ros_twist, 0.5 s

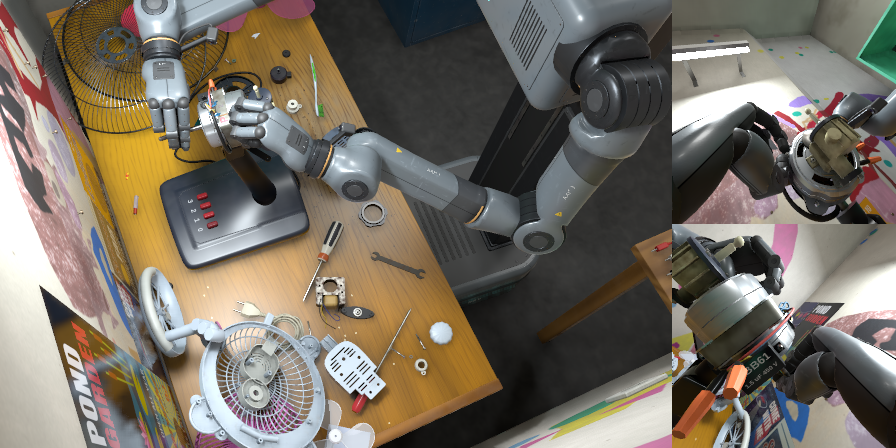R 708 -14 381, 18 61 -77, 8 77 63, 0, tips 15 44 122, 24 51 125, 6 48 123, -14 43 56. L 620 16 439, 78 -51 -36, -27 24 -93, 0, tips 17 -36 107, 25 -53 109, 6 -44 72, -13 -40 64. Base. Camera 676 587 1384, -16 -35 -93, -94 33 4

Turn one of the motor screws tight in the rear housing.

right_twist: {linear: {x: 0.000, y: 0.000, z: 0.000}, angular: {x: 0.00, y: 0.00, z: 0.00}}
right_gripper: {position: 0.000}
right_thumb: {thumb_x: 0.000, thumb_y: 0.000, thumb_z: 0.000}
right_index: {index_x: 0.000, index_y: 0.000, index_z: 0.000}
right_middle: {middle_x: 0.000, middle_y: 0.000, middle_z: 0.000}
right_ring: {ring_x: 0.000, ring_y: 0.000, ring_z: 0.000}
left_twist: {linear: {x: -0.001, y: -0.001, z: 0.001}, angular: {x: 0.18, y: 0.00, z: -0.02}}
left_gripper: {position: 0.000}
left_thumb: {thumb_x: 0.000, thumb_y: 0.000, thumb_z: 0.000}
left_index: {index_x: 0.000, index_y: 0.000, index_z: 0.000}
left_middle: {middle_x: 0.000, middle_y: 0.000, middle_z: -0.010}
left_ring: {ring_x: 0.000, ring_y: -0.001, ring_z: -0.010}
cmd_vel: {linear: {x: 0.000, y: 0.000}, angular: {z: 0.000}}
